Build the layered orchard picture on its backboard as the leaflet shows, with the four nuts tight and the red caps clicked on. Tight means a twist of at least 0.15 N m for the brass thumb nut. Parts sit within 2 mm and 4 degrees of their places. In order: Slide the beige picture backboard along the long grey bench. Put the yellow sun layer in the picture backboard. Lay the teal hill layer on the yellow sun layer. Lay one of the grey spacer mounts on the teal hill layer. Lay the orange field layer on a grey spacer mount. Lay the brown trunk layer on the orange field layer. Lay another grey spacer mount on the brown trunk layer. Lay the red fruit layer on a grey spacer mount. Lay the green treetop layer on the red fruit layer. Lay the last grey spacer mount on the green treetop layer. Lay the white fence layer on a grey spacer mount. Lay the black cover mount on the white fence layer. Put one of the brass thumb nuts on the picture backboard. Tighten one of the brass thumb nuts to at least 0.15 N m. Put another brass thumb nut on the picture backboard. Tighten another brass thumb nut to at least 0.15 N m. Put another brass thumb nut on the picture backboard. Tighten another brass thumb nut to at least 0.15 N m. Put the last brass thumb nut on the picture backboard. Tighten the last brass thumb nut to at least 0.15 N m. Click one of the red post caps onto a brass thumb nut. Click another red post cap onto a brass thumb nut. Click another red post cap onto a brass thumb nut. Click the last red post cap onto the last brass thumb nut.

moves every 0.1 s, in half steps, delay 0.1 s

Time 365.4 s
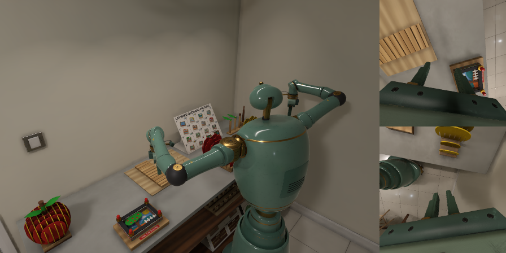C527 R676669637500600500537500593019e715617576 L452690507500600499522499402059e481649443

hold
hold
hold
hold
hold
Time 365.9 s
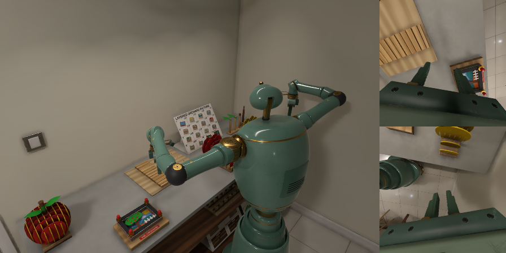C527 R676669637500600500537500593019e715617576 L452690507500600500522500402059e481649443

hold
hold
hold
hold
hold
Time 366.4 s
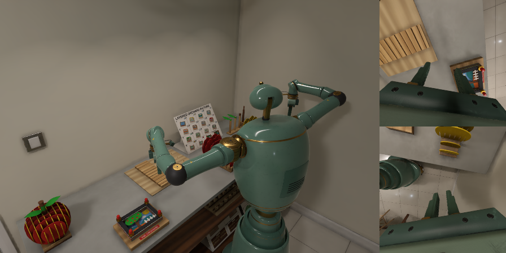C527 R676669637500600500537500593019e715617576 L452690507500600500522500402059e481649443

done
